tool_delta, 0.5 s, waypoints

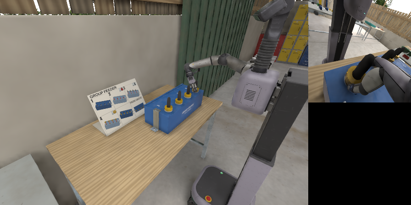R 350 542 1159, 37 93 -7, -18 -1 -98, 45, tips 12 10 104, 21 68 106, 6 68 105, -8 36 47. Base. Camera 713, 0 50 86, 100 0 0

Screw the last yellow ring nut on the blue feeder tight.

R499500499496499510485t502524496i498488498m499488497r500500501
